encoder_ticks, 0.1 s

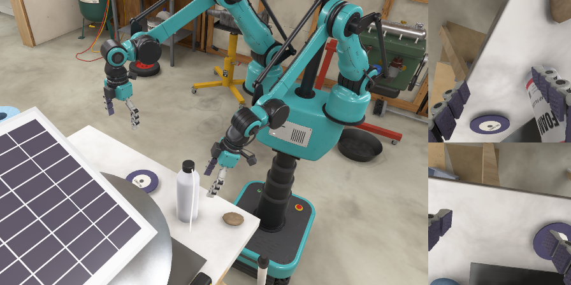R joints 31 42 117 0 90 -21, 573 -501 1100, 0 0 -100, 17 99 0, 116. L joints -24 44 135 11 73 -34, 612 -129 1027, 19 -29 -94, 83 56 0, 86. Torso joints 301. Camera 1295 179 1809, -71 -32 -63, -46 89 7
2398,2529,3384,2050,3072,1810,116,1778,2552,3586,2174,2875,1662,86,301

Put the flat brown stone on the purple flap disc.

2399,2529,3384,2050,3072,1810,116,1867,2549,3580,2215,2913,1501,86,301
